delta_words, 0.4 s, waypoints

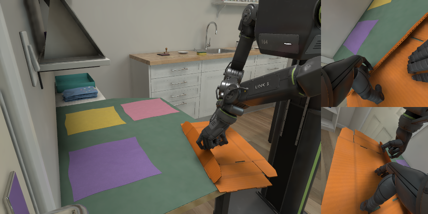R 242 422 727, -2 100 -2, -51 -2 -86, 81, tips 13 -7 103, 18 89 104, 3 90 105, -10 90 102, -24 88 86. L 180 397 606, 21 98 1, 98 -21 8, 28, tips 13 -12 90, 13 -68 91, 6 -37 63, -8 -33 56, -18 -33 50. Base. Camera 435, 0 37 93, 100 1 0

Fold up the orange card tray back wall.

R right 1 down 9 away 2 tipaway 2 tipright 1 close 11t500501501i500500500m499492502r500500500l500500500 L right 7 down 6 away 1 tipaway 0 close 3t500500500i500507499m500500500r500500499l500500500 B500500500
